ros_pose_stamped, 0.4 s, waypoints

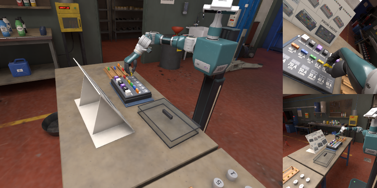R 545 -190 113, 0 0 -100, 100 0 0, 4, tips 15 35 124, 23 54 125, 7 55 125, -10 42 56, -22 42 51. Base. Camera 939 694 545, -41 -74 -53, -89 46 5
pose: {position: {x: 0.5448, y: -0.1901, z: 0.1130}, orientation: {x: -0.709, y: -0.706, z: 0.001, w: 0.001}}
gripper: {position: 0.0043}
thumb: {thumb_x: 0.0151, thumb_y: 0.0352, thumb_z: 0.1239}
index: {index_x: 0.0233, index_y: 0.0544, index_z: 0.1254}
middle: {middle_x: 0.0068, middle_y: 0.0545, middle_z: 0.1254}
ring: {ring_x: -0.0105, ring_y: 0.0423, ring_z: 0.0563}
little: {little_x: -0.0219, little_y: 0.0415, little_z: 0.0513}
base: {forward: 0.0000, left: 0.0000, turn_left: 0.000}

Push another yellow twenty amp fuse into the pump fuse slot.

pose: {position: {x: 0.5232, y: -0.0668, z: 0.1077}, orientation: {x: -0.708, y: -0.706, z: 0.001, w: 0.003}}
gripper: {position: 0.0000}
thumb: {thumb_x: 0.0162, thumb_y: 0.0485, thumb_z: 0.1194}
index: {index_x: 0.0217, index_y: 0.0466, index_z: 0.1225}
middle: {middle_x: 0.0058, middle_y: 0.0483, middle_z: 0.1219}
ring: {ring_x: -0.0107, ring_y: 0.0425, ring_z: 0.0560}
little: {little_x: -0.0213, little_y: 0.0406, little_z: 0.0520}
base: {forward: 0.0001, left: 0.0000, turn_left: 0.000}
